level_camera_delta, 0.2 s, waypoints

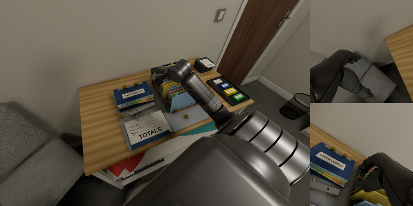R 9 458 527, -19 97 17, -38 -23 90, 7, tips 15 35 124, 24 58 125, 6 58 126, -10 41 66, -22 39 60. L -465 221 235, 0 100 0, 62 0 -79, 96, tips 15 12 123, 21 -106 124, 4 -106 125, -13 -107 122, -28 -104 102. Base. Head -38 50. Camera 662, 0 77 64, 100 0 0

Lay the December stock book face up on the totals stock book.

R556487522504501502501t500500500i500500500m500500500r500500500l500500500 L500500500 B500500500
